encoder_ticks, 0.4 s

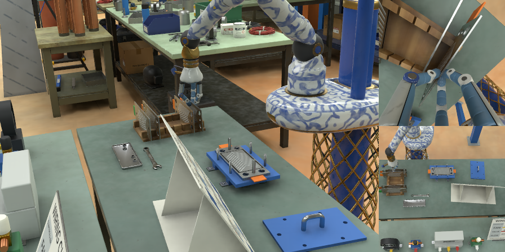R joints -10 38 -43 110 -144 -45 -54, 463 -173 94, 1 -1 -100, -100 -2 -1, 0, tips 0 -11 145, 5 2 146, -5 2 146. Torso joints 592. Base. Camera 1025 1493 703, -29 -88 -37, -94 33 -5
1933,2482,1562,3302,413,1535,1434,0,0,-11,145,5,2,146,-5,2,146,592,0,0,2048

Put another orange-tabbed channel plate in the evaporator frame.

1900,2434,1518,3288,366,1480,1469,28,0,9,132,-25,-14,119,24,-14,120,592,0,0,2048
